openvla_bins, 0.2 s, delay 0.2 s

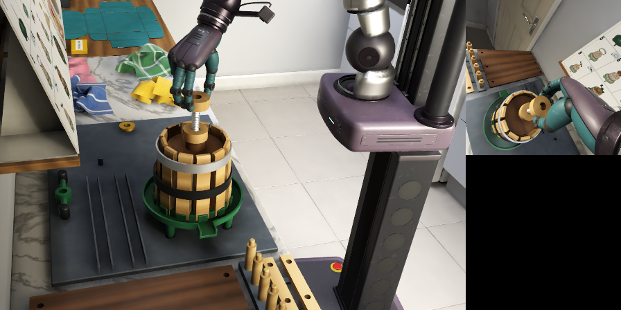R -70 -109 1072, -6 84 54, -61 40 -69, 42, tips 15 16 124, 23 73 125, 6 73 125, -10 40 61, -21 38 55. Base. Camera 791, 7 -84 -54

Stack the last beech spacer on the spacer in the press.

127 141 137 128 128 128 71 128 128 128 128 128 128 128 128 128 128 128 128 128 128 128 128 128 128
